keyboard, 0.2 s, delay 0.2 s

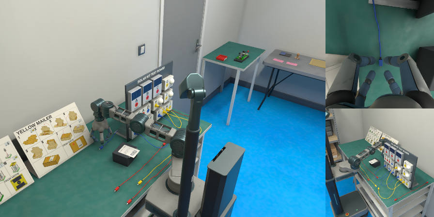R -353 1148 1412, 0 100 0, 27 0 -96, 40, tips 0 -29 157, 28 0 158, 0 30 158, -30 0 157. Base. Camera 1214, 2 53 85, 100 -4 0

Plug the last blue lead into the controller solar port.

> f14
